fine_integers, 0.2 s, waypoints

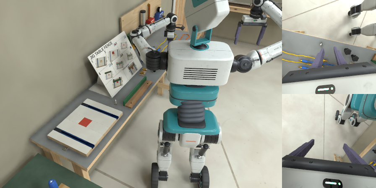R 311 -340 292, -1 0 -100, 0 100 0, 128. L 519 131 99, -1 0 -100, -100 5 1, 42. Base. Camera -1064 233 965, 77 6 -63, 7 -100 0
31127,-33977,29160,18,-31337,-47,12800,51893,13144,9859,21673,-22700,-63,4168,0,0,0

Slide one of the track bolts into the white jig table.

30985,-33984,29207,20,-31350,-44,12800,51782,13156,9924,21686,-22712,-28,4168,3474,-85,-208
